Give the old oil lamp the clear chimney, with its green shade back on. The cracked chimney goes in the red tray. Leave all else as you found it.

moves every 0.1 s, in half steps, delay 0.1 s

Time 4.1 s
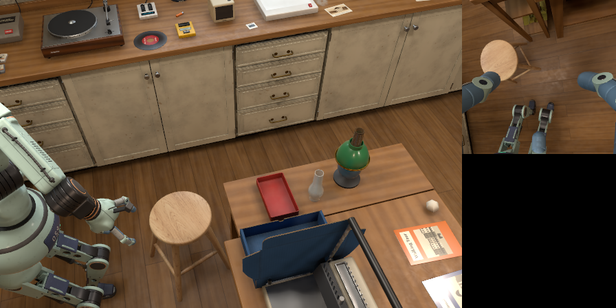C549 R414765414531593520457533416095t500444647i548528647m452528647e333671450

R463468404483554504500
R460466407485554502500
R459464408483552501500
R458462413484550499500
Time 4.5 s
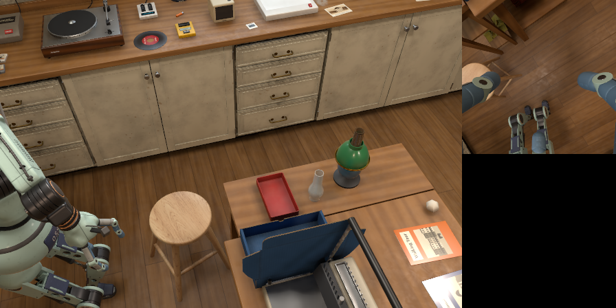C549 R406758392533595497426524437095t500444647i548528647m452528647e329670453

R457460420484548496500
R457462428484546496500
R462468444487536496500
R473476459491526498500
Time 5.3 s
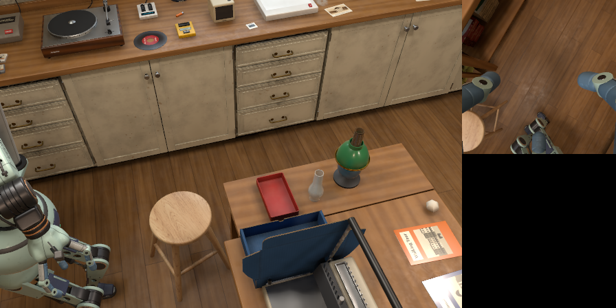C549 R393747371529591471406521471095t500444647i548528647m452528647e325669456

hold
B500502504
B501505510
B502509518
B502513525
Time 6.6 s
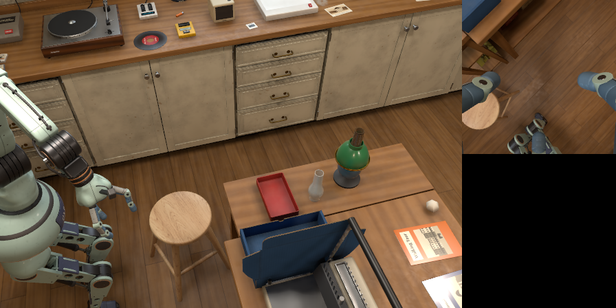C549 R415747416536591480418520447095t500444647i548528647m452528647e325669479

B505537573
B505539576
B504539575
B504539576
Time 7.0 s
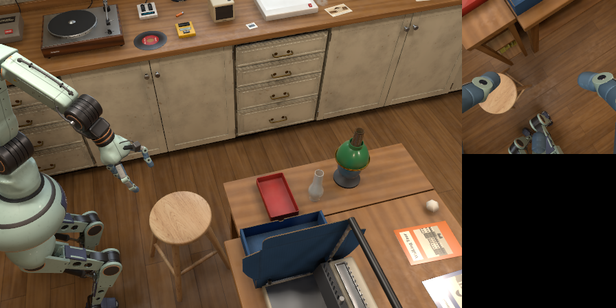C549 R423747454539591488431520430095t500444647i548528647m452528647e322669496

B504539577
B505539578
R500500500 B505539576
B505537572
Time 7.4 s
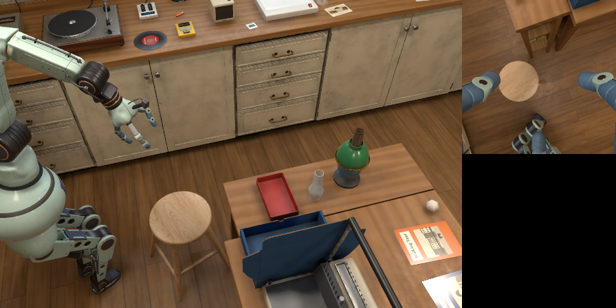C549 R421747496541591497449520416095t500444647i548528647m452528647e313669514

B504536571
B504534568
B504532564
B504529557
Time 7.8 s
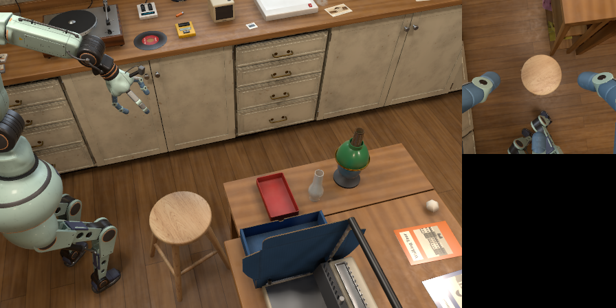C549 R412747533541591506468520407095t500444647i548528647m452528647e302669527

B504527553
B504524546
B503520540
B502517534
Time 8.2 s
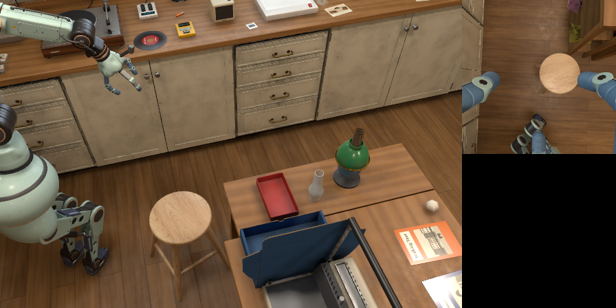C549 R399747559539591512483520403095t500444647i548528647m452528647e292669536

B502514527
B502510520
B501506512
hold
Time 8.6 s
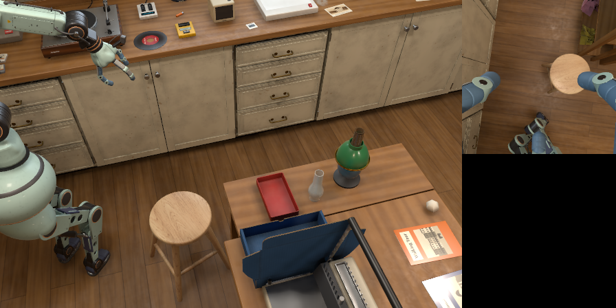C549 R391747572538591516492520402095t500444647i548528647m452528647e287669540

hold
hold
hold
hold
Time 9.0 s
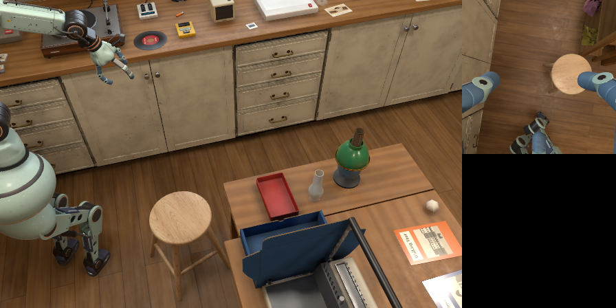C549 R391747573538591516493520402095t500444647i548528647m452528647e286669540

hold
B502500499
B505500496
B509499493
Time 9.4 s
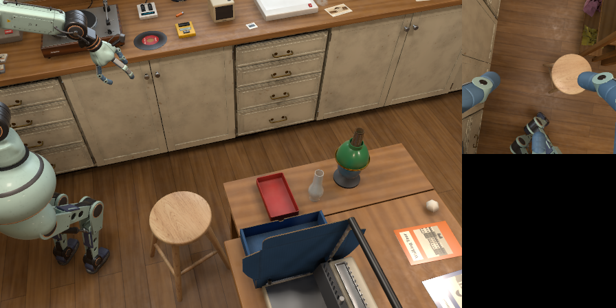C549 R391747573538591516492521402095t500444647i548528647m452528647e286669540

B513499491
B516498489
B520498486
B524498483
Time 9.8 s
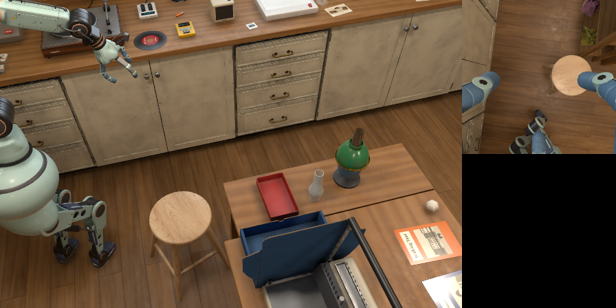C549 R395747575538591515489521403095t500444647i548528647m452528647e288669545

B527498480
B530497478
B534497475
B537496473
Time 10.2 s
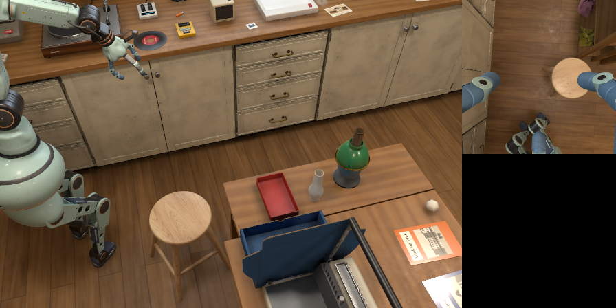C549 R402747579539591513483521404095t500444647i548528647m452528647e294669555

B540496471
B544495468
B548495466
B549495465
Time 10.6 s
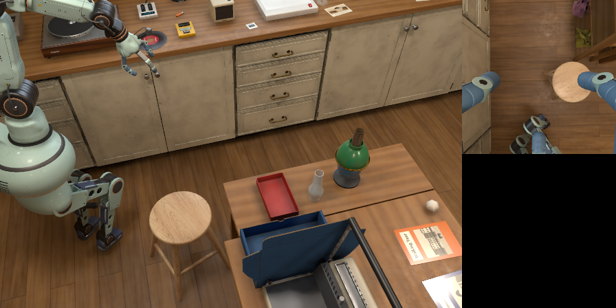C549 R414747584540591509475521405095t500444647i548528647m452528647e304669569

B553494462
B555494460
B557493458
B559493457
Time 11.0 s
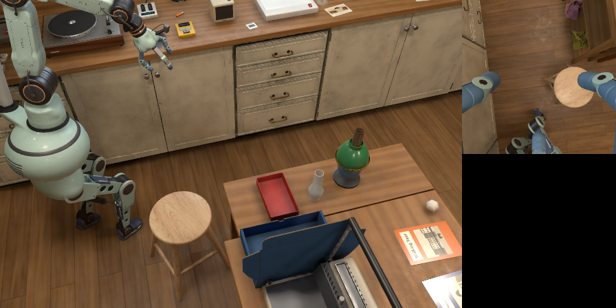C549 R430747589541591504464521409095t500444647i548528647m452528647e318669586

B562493455
B563493454
B565492453
B567492452
